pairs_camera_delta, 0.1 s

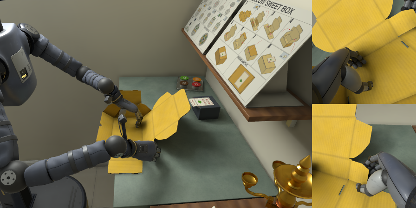R -42 186 981, -7 31 95, 100 -1 7, 41, tips 15 19 124, 21 75 126, 4 75 125, -12 75 122, -27 77 109. L -125 101 1149, -2 91 40, -100 1 -7, 51, tips 15 -13 124, 21 -80 125, 4 -78 124, -13 -81 121, -28 -83 110. Base. Camera 717, 4 -85 -53

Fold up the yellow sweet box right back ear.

R: position x=-17 y=-14 z=-1 rotation rx=+9.4 ry=-0.2 rz=+1.1 grip=-1 thumb thumb_x=+0 thumb_y=+0 thumb_z=+0 index index_x=+1 index_y=-1 index_z=+0 middle middle_x=+0 middle_y=+0 middle_z=+0 ring ring_x=+0 ring_y=+0 ring_z=+0 little little_x=+0 little_y=+0 little_z=+0 | L: position x=-2 y=+11 z=+6 rotation rx=+0.0 ry=-0.4 rz=+0.7 grip=+2 thumb thumb_x=+0 thumb_y=+0 thumb_z=+0 index index_x=+0 index_y=+0 index_z=+0 middle middle_x=+0 middle_y=-3 middle_z=+2 | base forward=+0 left=+0 turn_left=+0.0
